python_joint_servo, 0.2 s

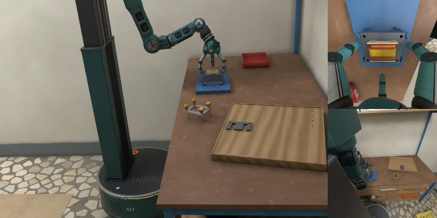R joints -19 9 102 -28 -82 -137, 470 77 94, 0 0 -100, -89 46 0, 122, tips 0 -70 153, 60 34 152, -60 35 153. Torso joints 721. Base. Camera 622 -1857 774, -20 88 -42, 98 18 -10
arm.servo_j([-0.325, 0.158, 1.778, -0.489, -1.427, -2.397])
arm.gripper.move(0.122)
arm.move_thumb(0.000, -0.070, 0.153)
arm.move_index(0.060, 0.034, 0.152)
arm.move_middle(-0.060, 0.035, 0.153)
torso.move(0.721)
base.move(0.000, 0.000, 0.000)

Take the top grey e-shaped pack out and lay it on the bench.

arm.servo_j([-0.326, 0.151, 1.766, -0.491, -1.409, -2.386])
arm.move_thumb(0.000, -0.069, 0.152)
arm.move_index(0.060, 0.035, 0.152)
arm.move_middle(-0.061, 0.035, 0.152)
